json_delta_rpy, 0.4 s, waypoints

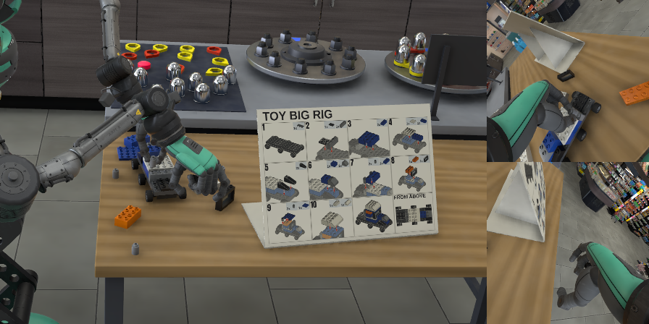R 502 -222 144, 1 0 -100, 94 -35 1, 39, tips 15 10 115, 15 84 116, 6 43 74, -10 41 66, -21 39 59. L 420 42 93, 0 1 -100, -95 31 0, 3, tips 15 -34 124, 16 -59 126, 7 -45 63, -10 -43 56, -22 -42 51. Base. Camera 350 -1650 969, 15 88 -46, 99 -12 8

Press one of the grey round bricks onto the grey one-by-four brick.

{"right": {"position": {"x": 0.1, "y": -0.4, "z": -0.9}, "rotation": {"roll": -0.2, "pitch": 0.0, "yaw": 0.0}, "grip": 0.40, "thumb": {"thumb_x": -0.1, "thumb_y": -0.1, "thumb_z": 0.0}, "index": {"index_x": 0.7, "index_y": -0.4, "index_z": 0.8}, "middle": {"middle_x": 0.0, "middle_y": 0.0, "middle_z": -0.8}, "ring": {"ring_x": -0.1, "ring_y": 0.0, "ring_z": -0.6}, "little": {"little_x": -0.5, "little_y": 0.1, "little_z": -0.7}}, "left": {"position": {"x": 0.8, "y": 1.4, "z": -13.5}, "rotation": {"roll": 3.2, "pitch": -0.1, "yaw": 0.0}, "grip": 0.00, "thumb": {"thumb_x": 0.9, "thumb_y": -11.1, "thumb_z": -3.0}, "index": {"index_x": 1.6, "index_y": 11.1, "index_z": -3.3}, "middle": {"middle_x": 0.0, "middle_y": -0.1, "middle_z": 0.0}, "ring": {"ring_x": -0.1, "ring_y": -0.2, "ring_z": 0.0}, "little": {"little_x": 0.7, "little_y": 0.9, "little_z": 0.5}}, "base": {"forward": -0.2, "left": 0.3, "turn_left": 0.0}}
